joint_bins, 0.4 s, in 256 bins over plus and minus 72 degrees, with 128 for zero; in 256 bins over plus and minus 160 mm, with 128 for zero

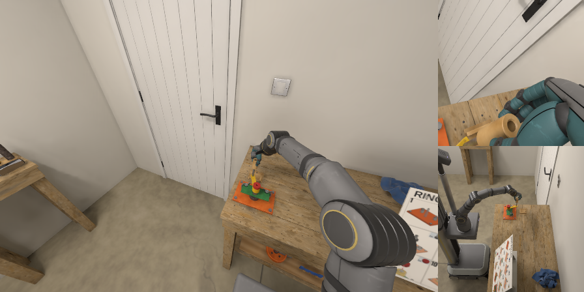R joints -4 28 25 77 -9 42 -3, 561 233 165, -4 0 -100, 86 50 -3, 19, tips 12 21 104, 20 53 105, 5 52 105. Torso joints 475. Base. Camera 20 193 642, 74 31 -60, 39 -92 0

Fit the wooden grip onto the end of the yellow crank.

131 129 132 130 124 126 130 12 128 128 128 128 128 128 128 128 128 128 128 128 128
